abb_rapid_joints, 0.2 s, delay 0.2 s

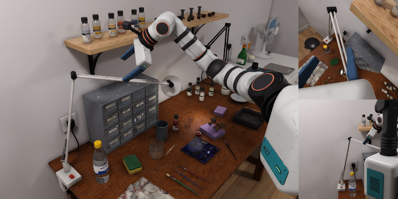R joints 47 72 83 -124 86 -31, 499 -479 551, 70 -27 -65, 11 -87 48, 96. Torso joints 889. Camera 412 409 864, -1 -87 -49, -100 1 0
MoveAbsJ [46.7,71.9,83.2,-123.9,85.8,-30.8], vmax, fine, tool0;
g_MoveTo 96.0;
Set_torso [889.4];

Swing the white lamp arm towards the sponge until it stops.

MoveAbsJ [49.6,71.6,84.5,-124.4,89.4,-29.8], vmax, fine, tool0;
